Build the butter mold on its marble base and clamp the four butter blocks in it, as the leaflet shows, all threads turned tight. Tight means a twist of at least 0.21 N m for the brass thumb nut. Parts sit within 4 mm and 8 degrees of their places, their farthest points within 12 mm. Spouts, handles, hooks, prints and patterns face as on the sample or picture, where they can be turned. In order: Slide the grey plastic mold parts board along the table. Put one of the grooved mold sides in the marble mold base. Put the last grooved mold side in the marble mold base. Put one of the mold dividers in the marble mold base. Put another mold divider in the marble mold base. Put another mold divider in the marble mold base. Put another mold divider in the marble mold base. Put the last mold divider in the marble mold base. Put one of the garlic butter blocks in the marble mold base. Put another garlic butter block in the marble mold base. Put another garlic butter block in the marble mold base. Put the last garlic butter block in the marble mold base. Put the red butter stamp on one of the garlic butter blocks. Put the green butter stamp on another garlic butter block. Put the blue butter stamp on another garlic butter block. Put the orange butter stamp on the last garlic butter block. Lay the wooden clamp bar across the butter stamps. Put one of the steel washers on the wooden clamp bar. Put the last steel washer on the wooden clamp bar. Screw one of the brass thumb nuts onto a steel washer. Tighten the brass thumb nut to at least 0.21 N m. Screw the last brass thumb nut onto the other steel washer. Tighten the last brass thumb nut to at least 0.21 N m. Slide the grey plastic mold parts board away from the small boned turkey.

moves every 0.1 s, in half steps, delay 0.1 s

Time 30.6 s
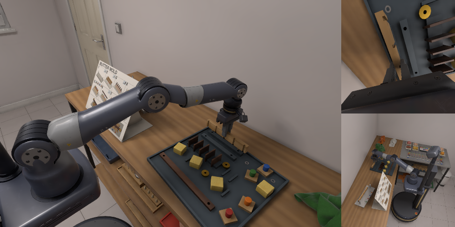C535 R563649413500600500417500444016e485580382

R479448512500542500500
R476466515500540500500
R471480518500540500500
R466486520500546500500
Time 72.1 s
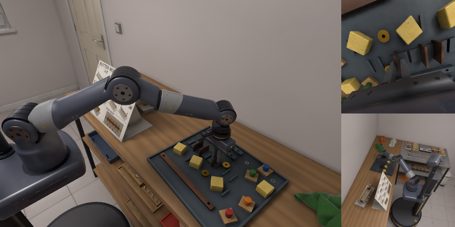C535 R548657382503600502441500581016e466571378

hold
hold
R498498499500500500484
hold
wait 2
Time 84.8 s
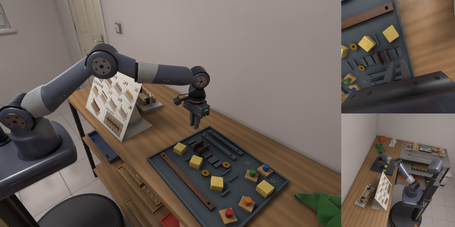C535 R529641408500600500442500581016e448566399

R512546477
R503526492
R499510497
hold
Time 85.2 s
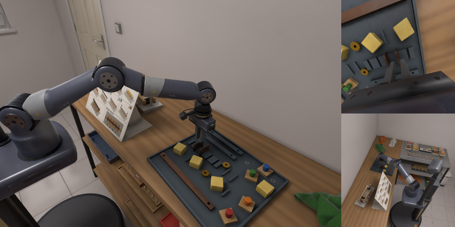C535 R532650404500600500442500581016e450570397

hold
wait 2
R497498501
R497498503
hold
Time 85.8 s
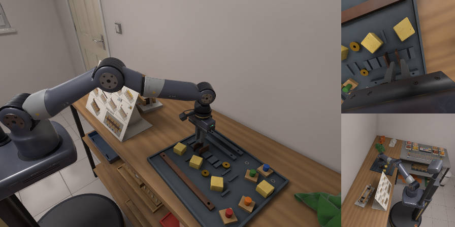C535 R532650404500600500442500581016e450570397

hold
hold
R496506499500498500500
R496516499
R496524499
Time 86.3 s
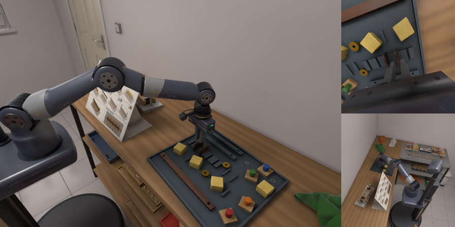C535 R532651404500600500441500581016e450570397

R498524499
R498520499
R498512499
R498506499
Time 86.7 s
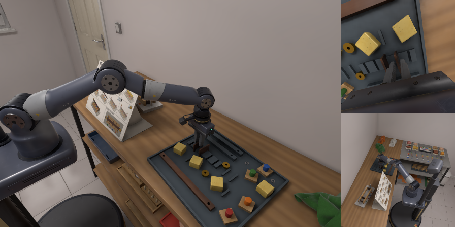C535 R532656404500600499441500581016e451573397

hold
hold
hold
R496496499500500500484
hold
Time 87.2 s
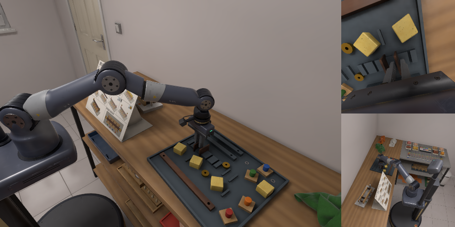C535 R532657404500600500441500581016e451573398

R498498499
hold
R498492499
R498482499
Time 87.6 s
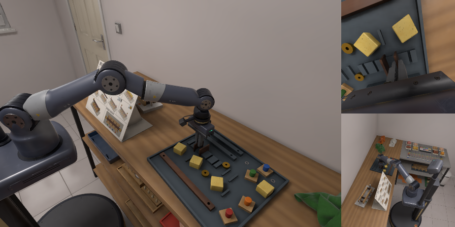C535 R532657404500600499441500581005e451573397

R497462503
R494444506
R482424521
R468410544500502500500
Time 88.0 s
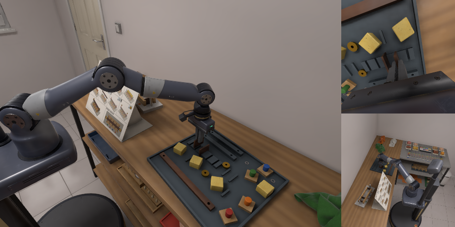C535 R531649404500600499441500581005e450569398

R452412568
R442424586500502500500
R434440596
R428454602500502500500
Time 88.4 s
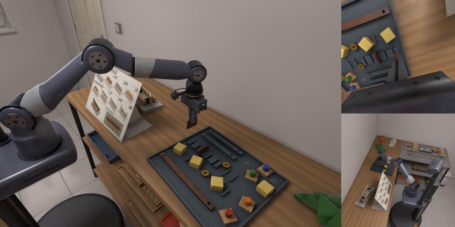C535 R522632418500600499442501582005e441554404

R425464605500504500500
R427474604
R426480606502502501500
R424482607502502501500
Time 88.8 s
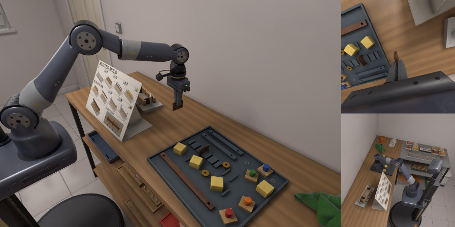C535 R507624441501600499444501583005e430543414

R425484606501502503500
R424488607499504502500
R426492606500504500500
R426494606
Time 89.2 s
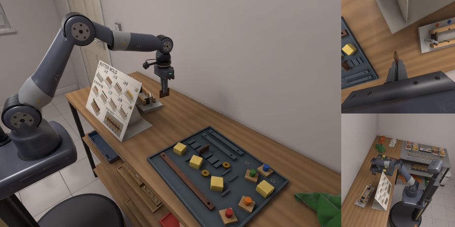C535 R490621465500600499446501584005e421539424

R427500604502502501500
R425510606
R427524604502502501500
R431542599500502500500
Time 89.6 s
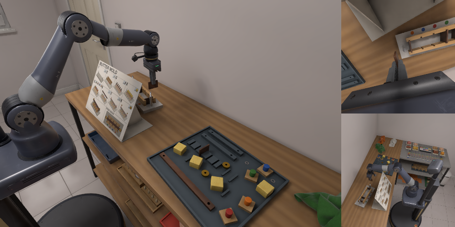C535 R472622491500600499447501585005e413541437

R443560582500502500500
R459578560502502501500
R477574532
R490556511
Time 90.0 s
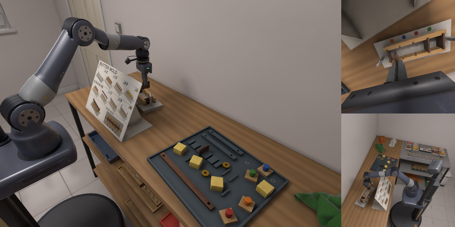C535 R462634507500600499448501586005e412547446

R496532501
R499512497
hold
hold
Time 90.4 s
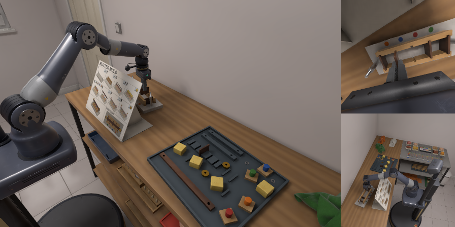C535 R461643509500600500449500586005e412550448

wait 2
R501498496
hold
R501498496
hold
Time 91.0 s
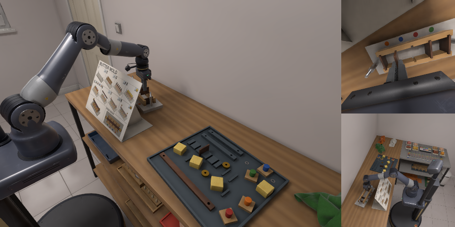C535 R461643508500600500449500586005e412550448

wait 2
R499500497
R499502497
R499506497
R499508497
R499508497
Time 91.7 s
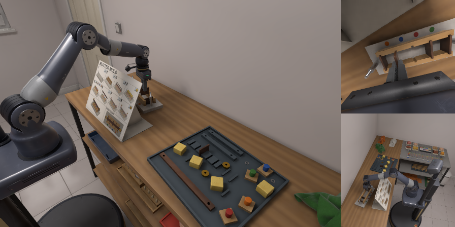C535 R461644508500600500449500586005e413551449

R501508498
R501510498
R499510497
R499508497
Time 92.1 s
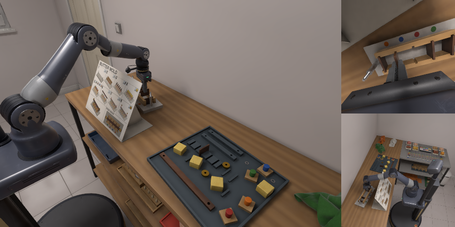C535 R461646508500600500449500586005e413552449

R499508497
R499510497
R499510497
R501508498
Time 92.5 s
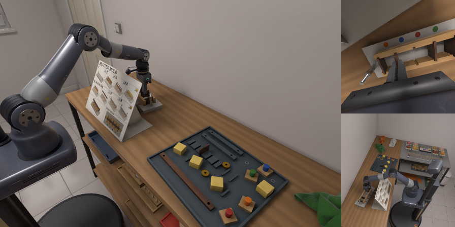C535 R461649508500600500449500586005e414553450

R501508498
R501508498
R499508497
R499508496
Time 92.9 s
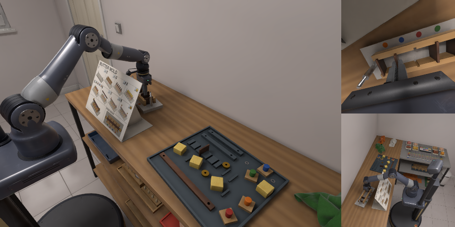C535 R461651508500600500449500586005e414554450

R499508497
R501508498
R501510498
R499508497
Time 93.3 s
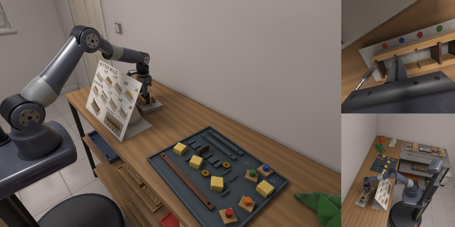C535 R461653508500600500448500586005e414554451

hold
hold
R499498497
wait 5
R499498496500500500511
hold
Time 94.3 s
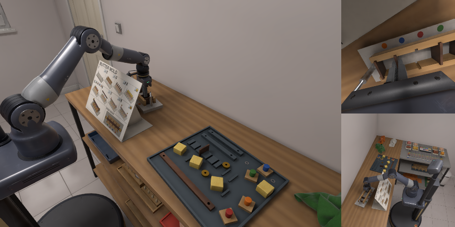C535 R461653508500600500449500586005e414555451

R501498498
hold
R499488497
R499470496
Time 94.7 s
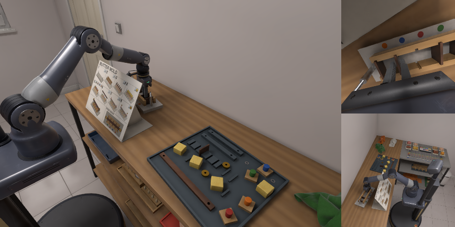C535 R461653508500600499449500586016e414554450

R506444489
R514416477
R528406455
R544412430500498500500
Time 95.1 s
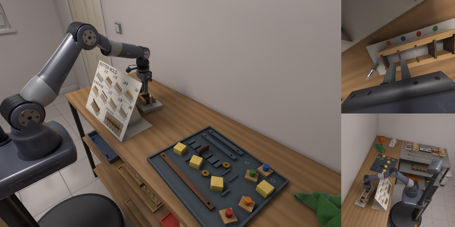C535 R462642506500600500449500586016e413549447

R558428414
R564448403500498500500
R569466394
R573478389500498500500
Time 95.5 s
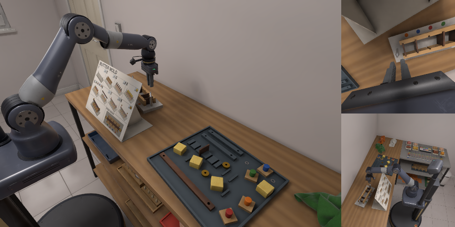C535 R474626489500600500447500585016e415541435

R570488391500496500500
R571494389
R572500391498498499500
R572504393
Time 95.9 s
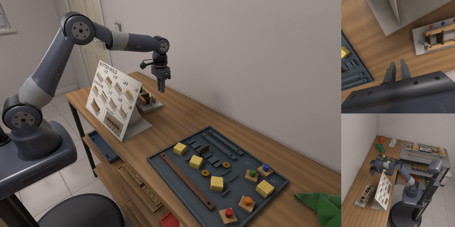C535 R490623465500600500446500584016e421539424

R572508391501498498500
R572508391501498498500
R570510391498498499500
R570512391498498499500
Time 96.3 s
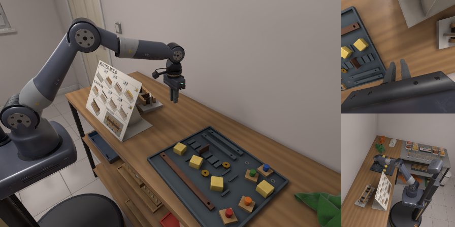C535 R506625442500600500444500583016e430543414

R572518391501498498500
R570524393500498500500
R568532398498498499500
R565544400499496497500
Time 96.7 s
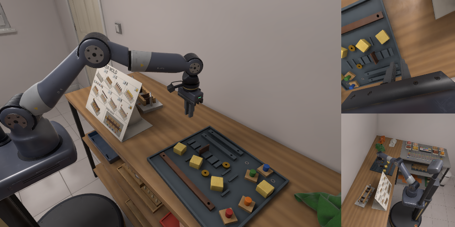C535 R522629418500600500443500582016e441554404

R558558410
R545570429
R528568455
R511552479
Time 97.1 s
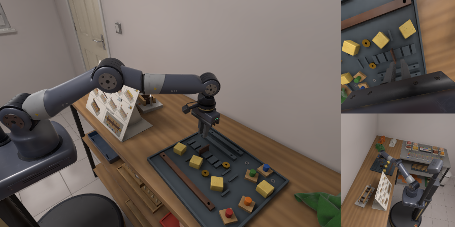C535 R535641399500600500442500581016e451572395

R501530496
R499510502
R497502501500500500500
hold
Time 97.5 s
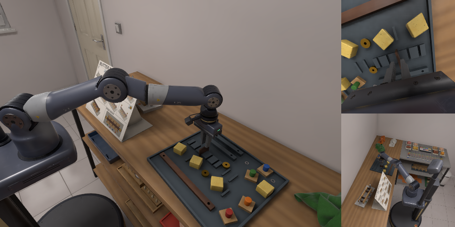C535 R537650396500600500442501581016e453579394

hold
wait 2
R496496501
R495496503
hold
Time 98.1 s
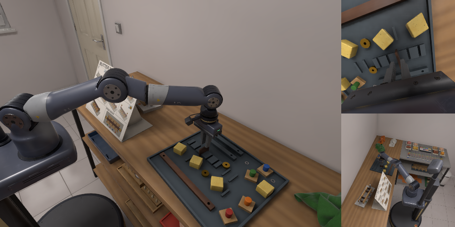C535 R537650396500600500442500581016e453578394

hold
hold
R498508499
R500518500500498500500
R500526500
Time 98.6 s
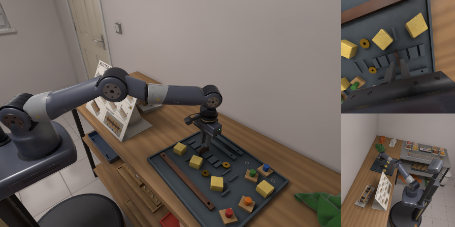C535 R537651397500600500442500581016e454579394

R498526499
R498520499
R498512499
R497506501
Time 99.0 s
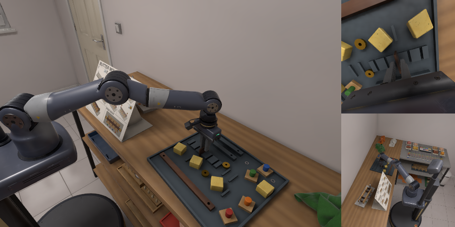C535 R537656397500600500441500581016e454581394

hold
hold
hold
R498498499500500500484
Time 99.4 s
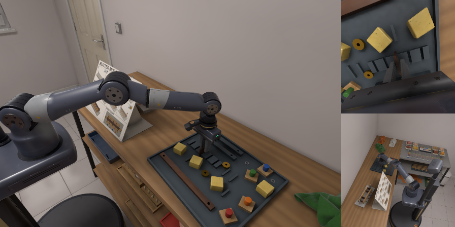C535 R537657397500600500441500581016e454581394

hold
hold
hold
R498496499
R498486499
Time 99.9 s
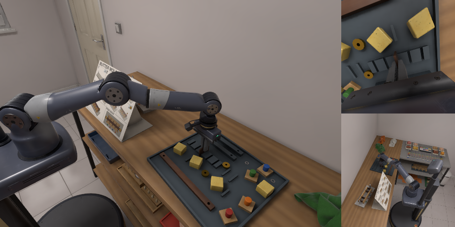C535 R537657397500600500441500581005e454582394

R497472501
R494456504
R490444509
R478428528
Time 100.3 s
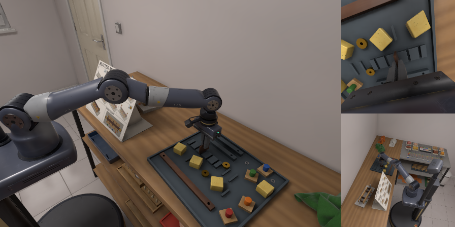C535 R537652397500600500441500581005e453579394

R462418551500502500500
R448422573
R439438587
R435454594500502500500
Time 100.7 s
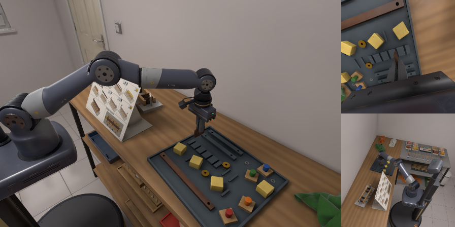C535 R530636408501600499442501581005e447562399

R433464598
R432472597501502503500
R431478599501502503500
R428482600500502500500
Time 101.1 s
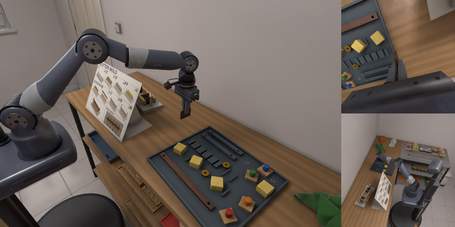C535 R516628429500600499443501582005e436548409

R428486602500502500500
R428490600502502501500
R431492599502504501500
R430492601
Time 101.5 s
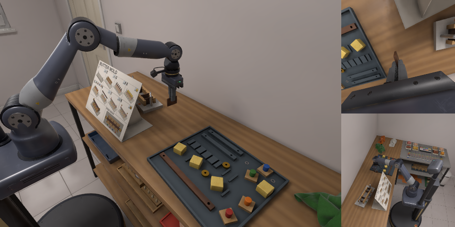C535 R500625451500600499444501583005e427541418

R430494601500502500500
R430496601
R428498600502502501500
R429500599
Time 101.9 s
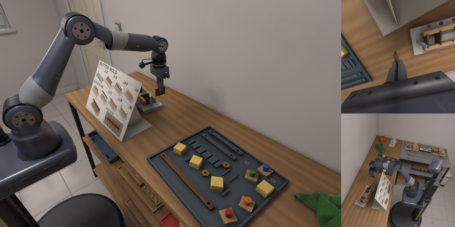C535 R485624474501600499446501584005e419540428

R430504601500502500500
R432510597500502500500
R431516599502502501500
R432526597502502501500
